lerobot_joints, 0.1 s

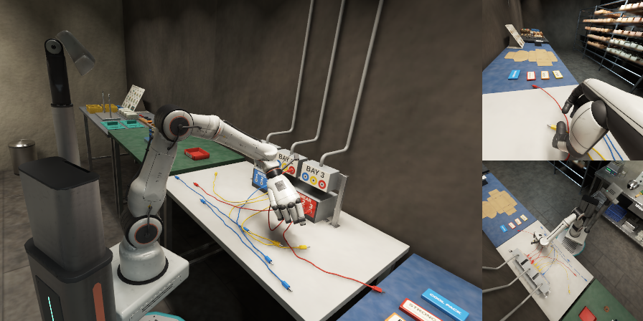R joints 26 12 106 -75 83 125, 471 -408 112, 24 -40 -88, -80 -59 5, 10, tips 24 45 154, 25 90 157, 9 62 105, -14 57 94, -30 55 85. Torso joints 372. Base. Camera -457 -654 686, 81 47 -35, 52 -85 9
{"j1.pos": 25.5, "j2.pos": 11.6, "j3.pos": 105.7, "j4.pos": -75.2, "j5.pos": 83.4, "j6.pos": 124.6, "grip.pos": 7, "thumb_x.pos": 24.1, "thumb_y.pos": 44.7, "thumb_z.pos": 154.4, "index_x.pos": 24.9, "index_y.pos": 89.8, "index_z.pos": 156.9, "middle_x.pos": 9.3, "middle_y.pos": 62.2, "middle_z.pos": 105.0, "ring_x.pos": -14.1, "ring_y.pos": 57.2, "ring_z.pos": 93.5, "little_x.pos": -30.2, "little_y.pos": 55.4, "little_z.pos": 84.9, "t1.pos": 372.2, "forward.pos": 0.0, "left.pos": 0.0, "turn_left.pos": 0.0}

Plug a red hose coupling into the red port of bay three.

{"j1.pos": 31.2, "j2.pos": 15.1, "j3.pos": 103.2, "j4.pos": -75.2, "j5.pos": 79.9, "j6.pos": 125.5, "grip.pos": 7, "thumb_x.pos": 24.1, "thumb_y.pos": 44.9, "thumb_z.pos": 154.4, "index_x.pos": 24.8, "index_y.pos": 89.5, "index_z.pos": 156.9, "middle_x.pos": 9.2, "middle_y.pos": 62.3, "middle_z.pos": 105.2, "ring_x.pos": -14.2, "ring_y.pos": 57.3, "ring_z.pos": 93.1, "little_x.pos": -30.4, "little_y.pos": 55.4, "little_z.pos": 84.0, "t1.pos": 372.2, "forward.pos": 0.1, "left.pos": -0.1, "turn_left.pos": 0.0}
